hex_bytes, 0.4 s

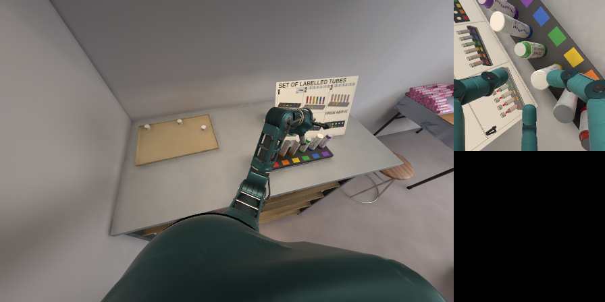R 314 482 445, 43 87 25, -75 50 -44, 50, tips 0 -37 152, 28 16 153, -27 16 153. Base. Head -18 53. Camera 641, 0 80 59, 100 0 0

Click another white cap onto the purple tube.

498A3469B8087536E3AE180082E8007E87F87FB800800800800800800800800
